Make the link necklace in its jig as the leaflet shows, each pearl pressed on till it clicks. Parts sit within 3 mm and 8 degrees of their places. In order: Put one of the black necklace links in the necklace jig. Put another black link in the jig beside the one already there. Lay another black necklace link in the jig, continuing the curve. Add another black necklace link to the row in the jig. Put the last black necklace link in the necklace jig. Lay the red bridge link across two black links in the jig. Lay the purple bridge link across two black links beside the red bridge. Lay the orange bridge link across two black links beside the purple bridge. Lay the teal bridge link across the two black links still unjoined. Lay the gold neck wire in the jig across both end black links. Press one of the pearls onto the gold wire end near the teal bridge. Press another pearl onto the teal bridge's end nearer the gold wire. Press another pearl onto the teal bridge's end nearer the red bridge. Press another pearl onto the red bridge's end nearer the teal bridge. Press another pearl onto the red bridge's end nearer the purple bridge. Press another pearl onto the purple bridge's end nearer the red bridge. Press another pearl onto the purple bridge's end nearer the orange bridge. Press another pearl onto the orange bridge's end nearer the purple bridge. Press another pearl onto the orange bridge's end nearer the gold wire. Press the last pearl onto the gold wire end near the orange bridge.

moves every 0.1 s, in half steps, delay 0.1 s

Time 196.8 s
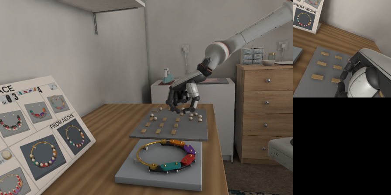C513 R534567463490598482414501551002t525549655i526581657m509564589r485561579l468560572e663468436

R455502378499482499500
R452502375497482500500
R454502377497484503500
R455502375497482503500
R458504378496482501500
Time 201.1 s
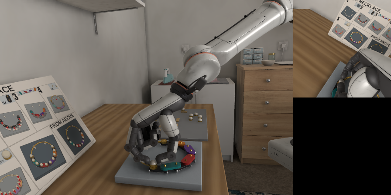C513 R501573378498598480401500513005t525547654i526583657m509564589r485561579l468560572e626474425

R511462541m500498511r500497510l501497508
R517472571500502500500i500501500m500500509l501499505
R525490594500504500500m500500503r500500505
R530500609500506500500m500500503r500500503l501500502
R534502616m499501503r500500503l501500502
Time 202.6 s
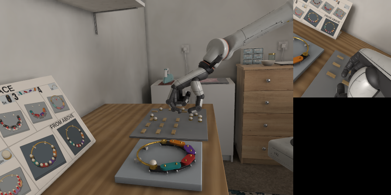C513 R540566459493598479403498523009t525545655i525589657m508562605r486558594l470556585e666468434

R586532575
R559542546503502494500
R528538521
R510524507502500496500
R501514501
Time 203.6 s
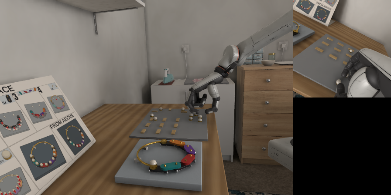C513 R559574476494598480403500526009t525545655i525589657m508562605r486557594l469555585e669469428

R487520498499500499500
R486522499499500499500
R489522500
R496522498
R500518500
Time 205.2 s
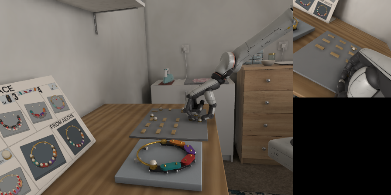C513 R556581476495598479403501526001t525550655i526583657m508562605r486557594l469555585e664468433

Rt500501498i500496497m500500499r500500499l501500499
R500504500t500506496i501493495m500500496r500500496l501501496
Rt501509495i502491494m500500495r500500496
Rm500500495r500500496l501501496
Rt501511495i501490495m500500496r500500496l501501496
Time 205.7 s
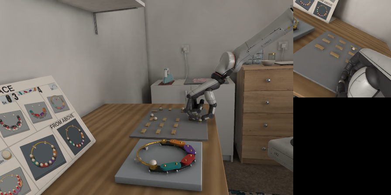C513 R556581476495598479403501526002t524548655i526581657m509562601r486557591l470556581e664468433

Ri501490495m500500496r500501496
Rm500500496r500501496l500501497
R500502500m500500496r500501496l500501497
R500494500m500500496r500501496l500501497
R499480499m500500496r500501496l500501497
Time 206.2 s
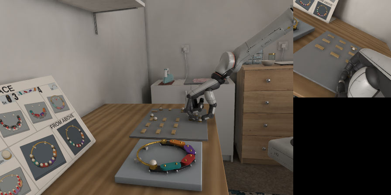C513 R556581476495598479403501526002t524549655i526581657m509562594r486558584l470558576e664468433

R492458491500498500500
R479442481500496500500m500502498r499502498l500501498
R452442452500490500500
R425456419500484500500
R409476391500480500500
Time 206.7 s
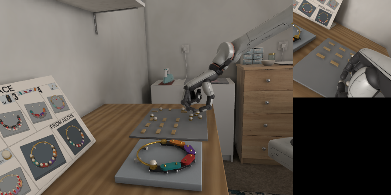C513 R551569471496598479403501522002t524549655i526581657m509564590r486560580l469559572e668468431

R411494378499478501500
R416502368497478503500
R424502366497478503500
R434500365497478503500
R440502362498478504500
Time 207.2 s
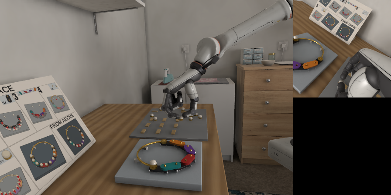C513 R528566439502598480400502503002t524549655i526581657m509564590r485560580l469559572e655468438

R450502367497478506500
R458502367496478504500
R466502373496478504500
R469502376496478504500
R473500380496478501500
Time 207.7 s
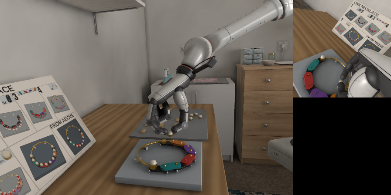C513 R515566404505598481402502482002t524549655i526581657m509564590r485560580l469559572e640469436

R479504389496480501500
R485512413496484504500
R491522440497488503500
R495524469
R499520490496498501500
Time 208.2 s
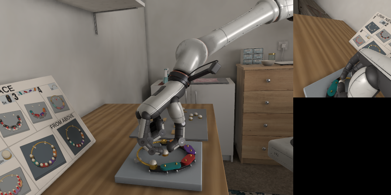C513 R509568377508598482406501465002t524549655i526581657m509564590r485560580l469559572e628473430

R501510501
hold
hold
hold
hold
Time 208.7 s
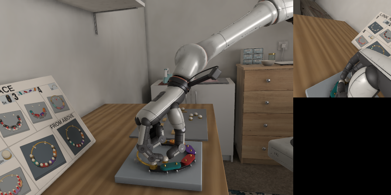C513 R509571376508598481407500464002t524549655i526581657m509564590r485560580l469559572e627473429

hold
R501500504
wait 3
R500504500
R501508499
R501510499
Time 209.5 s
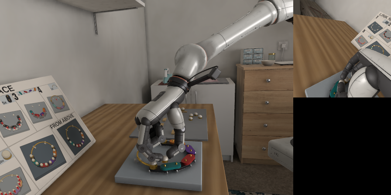C513 R509571376508598481407500464002t524549655i526581657m509564590r485560580l469559572e627474429

R503510500
R501510501
R501510501
R501510501
R501512501
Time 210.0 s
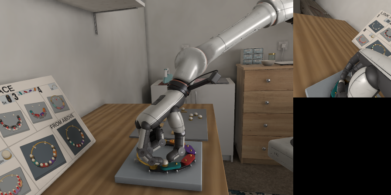C513 R509573376508598481407500464002t524549655i526581657m509564590r485560580l469559572e626474429

R501516501
R501522501
R501524501
hold
R504514502
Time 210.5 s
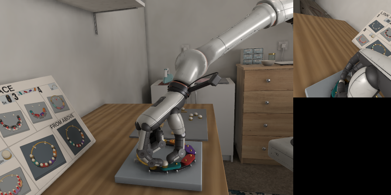C513 R509574376507598480407499464003t525548654i526581656m509564590r485560580l469559572e625474429

R504506502
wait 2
R501504501t501508497i502492496m500500499r500501499
R501502501t500503499i500497499m500500499r500500499
Rt500499500i500501500m500500501r500499500
R501498501t500498500i500502500m500500501r500500501
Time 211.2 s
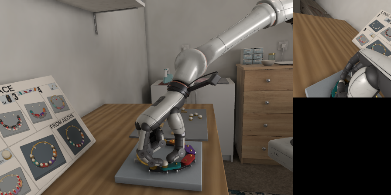C513 R509574376508598480407500464003t524548654i526581657m509564589r486560579l469559572e625474429

R503490503t500497500i500503500
R504478507t500495500i499507500m500499504r500499502l501498503
R509466527500504500500t500498500m500498509r500498506l500498505
R516460553500508500500m500498510l501496506
R527470587500512500500m500500508r500496505l501498507
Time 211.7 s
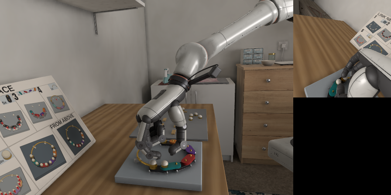C513 R510568380507598481406500466010t524544654i525588657m509562597r486558585l469557576e628473430

R534490610500514500500t500501500m500499505r500497505l501500505
R539502625500516500500m500500503l500501504
R542504630501518499500m500500503r500500503l501500503
R545502633503518497500r500501502
R545502633503516497500r500501502
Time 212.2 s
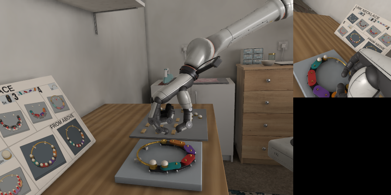C513 R519566410503598479402499481009t524545654i525589657m509561604r486555591l470556584e644469437

R547504636503516497500r500501502l500500501
R550504636503518497500r500501502
R552504632503518497500
R553504634503518497500
R555504635503516497500
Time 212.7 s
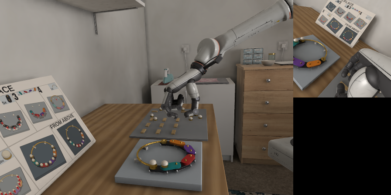C513 R532565445499598478400499497009t524545654i525589657m509561605r486557594l470556585e657467437

R557506635503516497500
R559510628503518497500
R558518618502516496500
R545532589502512496500
R529542558504508496500
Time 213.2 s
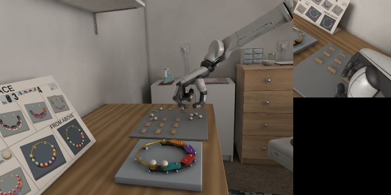C513 R547567479496597478401499513009t524545654i525589657m509561605r486557594l470556585e660467436

R513536529
R507524510
R501512501501500499500
hold
hold
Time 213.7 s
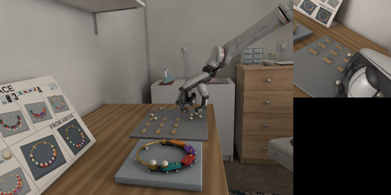C513 R550574484497598479401500515009t524545654i525589657m509561605r486557594l470556585e657467438

hold
hold
R500504497
hold
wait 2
R496508498
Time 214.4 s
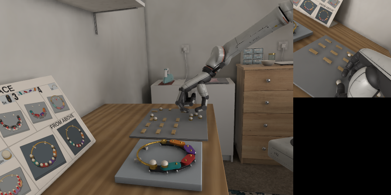C513 R550574484497598480401500515009t524545654i525589657m509561605r486557594l470556585e657467438

R490514498
R487518498499500499500
R487522498
R493524498
R499522499
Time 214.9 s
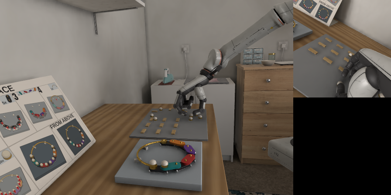C513 R547578483498598479401501515009t524545654i525589657m509561605r486557594l470556585e654468440

R501518499
R501512499
R500506500
hold
hold
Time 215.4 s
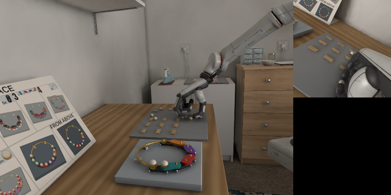C513 R547581483498598479401501515009t524545654i525589657m509561605r486557594l470556585e652468442

hold
Rt500504501i501494500
hold
Rt500504500i501494499
Rt500503500i500494500
Rt500503500i500495500
Rt500499499i500499499
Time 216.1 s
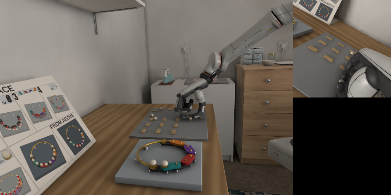C513 R547581483497598479401501515001t524550655i526582657m509561605r486557594l470556585e652468442

R501504499t501503497i501496497m500500499r500500498l500500498
Rt501507496i501493495m500500495r500500496l501500496
Rt501509496i501491496r500500496l501501496
Rm500500495r500500496l501501496
Rt501511496i502490496m500500495r500500496l501501496
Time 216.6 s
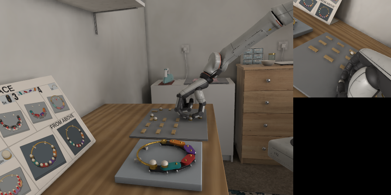C513 R547581483497598479401501515001t524549655i526581657m509561601r486557590l470556581e652468442

Ri502490495r500501496
Rm500500496r500501496l500501497
Rm500500496r500501496l500501497
hold
R500498500m500501496r499501497l500501497
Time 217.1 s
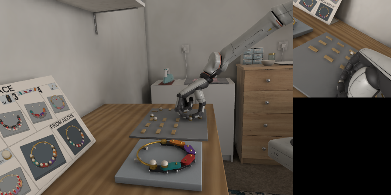C513 R547581483497598479401501515001t524549655i526581657m509562594r486558584l470558576e652468442

R500488500
R499470493m500502498r499502498
R496446484500496500500
R487438460500488500500
R473446424500478500500m500500499r500502499
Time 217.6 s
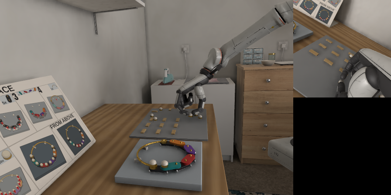C513 R547574482498598479401501514002t524549655i526581657m509564590r486559580l469559573e655468439

R464468394500472500500
R459486377500466500500
R458498367497464500500
R460504366497464500500
R460502363497464503500
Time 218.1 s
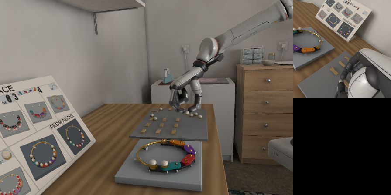C513 R538566455504598481401501488002t524549655i526581657m509564589r486561580l469559573e656467438

R462502366497464503500
R464502364496464501500
R462504366496464501500
R465504366496464501500
R465502366494464503500
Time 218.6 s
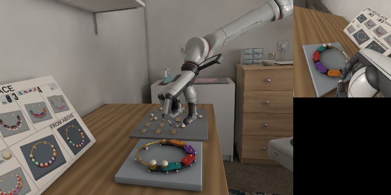C513 R527566418511598483411502455002t524549655i526581657m509564589r486561580l469559573e644469439

R467502367494464503500
R468502369497464503500
R474508387497470503500
R481518412494478503500
R488524446494486503500
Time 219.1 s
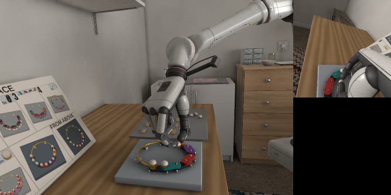C513 R518566385515598488430502429002t524549655i526581657m509564589r486561580l469559573e626474433

R494524476496494501500
R499516496
hold
hold
hold
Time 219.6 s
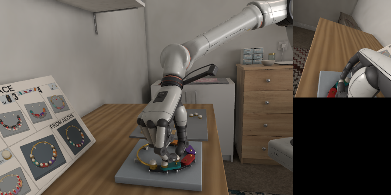C513 R517571377516598487435501424002t524549655i526581657m509564589r486561580l469559573e620476431

hold
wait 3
R501504501
R501508499
R501510499
R503508500
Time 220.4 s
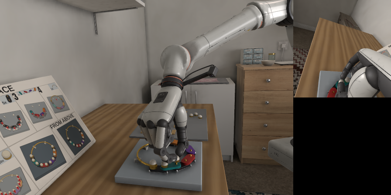C513 R516571377516598486434500424002t524549655i526581657m509564589r486561580l469559573e620476431

R501508501
R501510501
R501512501
R501512501
R501518501
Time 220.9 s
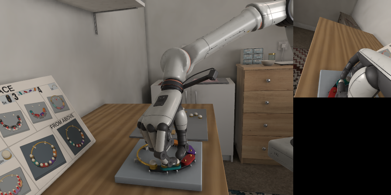C513 R516573377516598486434500424002t524549655i526581657m509564589r486561580l469559573e619476431

R501524501
R503524500
hold
R504514502
R504508502
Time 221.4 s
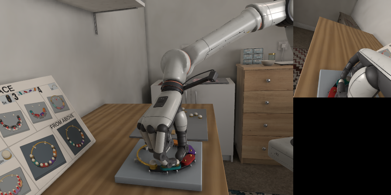C513 R516574377515598486434499425003t524548654i526581656m509564589r486561580l469559573e619477430

R504506502
hold
hold
hold
Rt502510496
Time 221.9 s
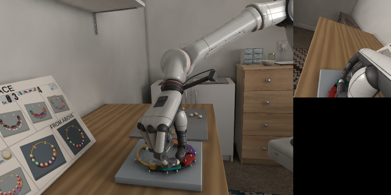C513 R516574377516598486434500424002t524549655i526581657m509564589r486561580l469559573e619477430

R501504501t501505498i501495498
R501502501t500499500i500500501
R503500500i500501500
R504498502t500498500i500502500
R503490503t500497500i500503500
R500478508t500496500i499507500m500499506r500499502l500499502
R499466531500502500500t500498500m500499508r500497509l501497508
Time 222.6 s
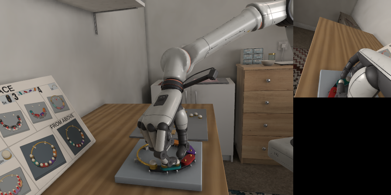C513 R516572377516598486434500424006t524546655i526583657m509564589r486561580l469559573e620476431

R498462559500506500500m500499508r500499507l500499506
R497474596500508500500m499500509r500499503l500499503
R494492623500510500500m499500508r500500503l500500502
R492502638500512497500t500501500m500500503
R492502641500514497500m500500503r500500503l501500502
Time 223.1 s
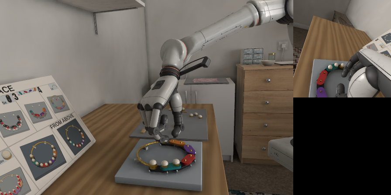C513 R515566399514598485429499429010t524544655i525589657m509562603r486558589l469556580e624474436

R492502641501514499500r500500503l501500502
R494504640503512500500l500500502
R492504638503512500500r500499502l500500502
R492502638501512499500r500499502
R492502641501512499500l501499501
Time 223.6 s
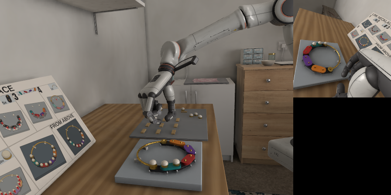C513 R513565437512598483421499439009t524545655i525589657m509562605r486558593l469556583e624475445

R492504641503514497500l501499501
R492504638503514497500
R492504638503512500500
R494508634503512500500
R494516629503512500500
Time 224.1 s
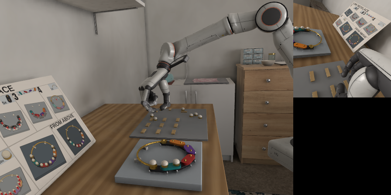C513 R511566474510598481414499449009t524545655i525589657m509562605r486557594l470555585e618479458

R494530596503510500500
R498540565503506500500
R500534530
R500522508
R500510497
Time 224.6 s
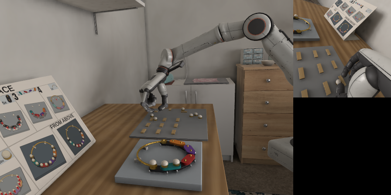C513 R510573494510598481411500454009t524545655i525589657m509562605r486557594l470555585e613486468

hold
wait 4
R503500497
hold
R502500496
hold
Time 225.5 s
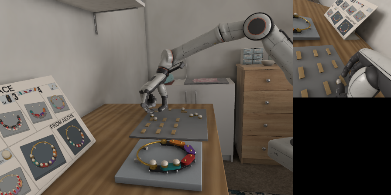C513 R510574493509598482411500454009t524545655i525589657m509562605r486557594l470555585e613486468

hold
R503500500
R501502499
R497508494499502499500
R493516490
R492520488
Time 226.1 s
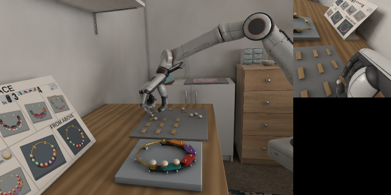C513 R509574493510598482411500454009t524545655i525589657m509562605r486557594l470555585e612486468

R493520490
R497520494
R500518497
R501514499
R501508499
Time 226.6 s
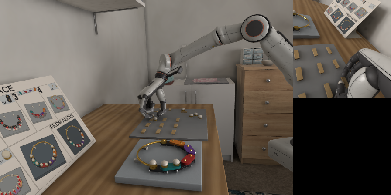C513 R507580491510598481411501455009t524545655i525589657m509562605r486557594l470555585e610488468

R503504500
hold
hold
hold
Rt500505500i500495500
hold
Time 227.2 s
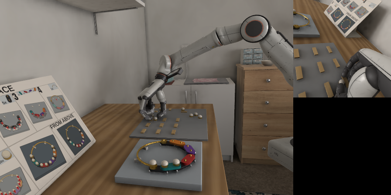C513 R508581491510598481411501455009t524545655i525589657m509562605r486557594l470555585e610488469

Ri500494500
Rt500503500i500494500
Ri501494500
Rt500499499i500497499
R503502497t501502498i501496497m500500499r500500499l500500499
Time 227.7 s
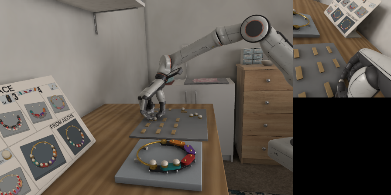C513 R507580491510598481411500455000t524550656i526582658m509562605r486557594l470555585e610488468

Rt501506496i501493495m500500496r500500496l501500496
Rt501510496i502491495m500500495
Rm500500495r500500496l501501496
Rt501511495m500500496r500500496l501501496
Ri501490495m500500496r500500496
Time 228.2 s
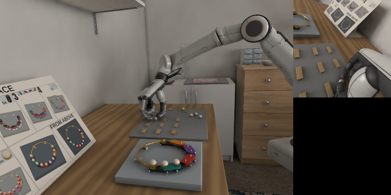C513 R508581491510598481411501455001t524549655i526581657m509562599r486557589l470556580e610488468

Rm500500496r500501496l500501497
Rm500500496r499501496l500501497
Rm500500496r499501496l500501497
R501496499m500500496r499501496l500501497
R501486499
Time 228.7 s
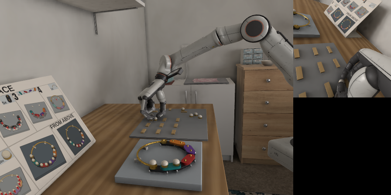C513 R508581491510598481411501455001t524549655i526581657m509562592r486558582l470558574e610488468

R503468494500498500500m500502497r500502498l500501498
R503446483500496500500
R507438455500492500500
R513444417500484500500r499502499
R520466389500476500500
